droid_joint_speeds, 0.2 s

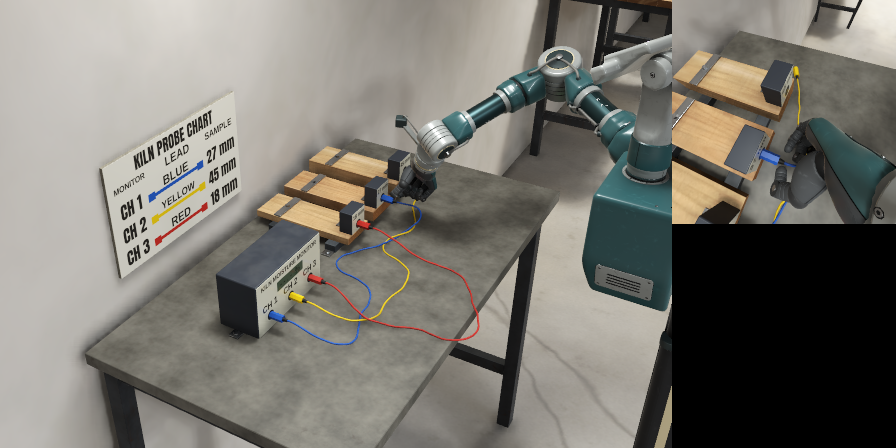R joints 108 37 -122 98 -107 68 -13, 630 -143 912, 45 40 -80, 6 -90 -43, 12, tips 18 28 107, 17 67 108, 6 44 74, -10 40 66, -21 39 60. Torso joints 644. Base. Camera -171 1414 1957, 45 -71 -54, -85 -53 -1

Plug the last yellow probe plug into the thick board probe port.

[0.22, 0.37, -0.07, 0.48, -0.08, 0.17, -0.05, 0.88, 0.000, 0.000, 0.000, 0.000, 0.000, 0.000, 0.000, 0.000, 0.000, 0.000, 0.000, 0.000, 0.000, 0.000, 0.000, 0.000, 0.000, 0.000, 0.00]
